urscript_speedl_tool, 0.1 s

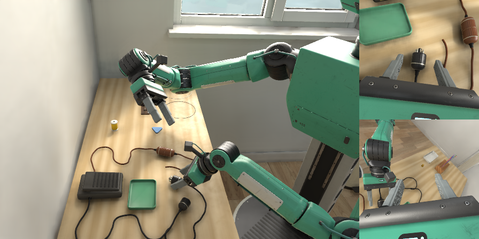R -21 465 665, 48 45 -75, -48 -58 -66, 66. L 36 726 689, -60 76 25, 39 0 92, 66. Camera 756, 3 57 82, 100 -5 0

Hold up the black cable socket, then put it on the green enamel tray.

speedl(in_tool([-0.008, -0.001, 0.043, 0.27, -0.02, -0.18]), a=5) # right
rq_move(102) # right
speedl(in_tool([-0.011, -0.007, 0.016, 0.00, 0.00, 0.00]), a=5) # left
rq_move(102) # left
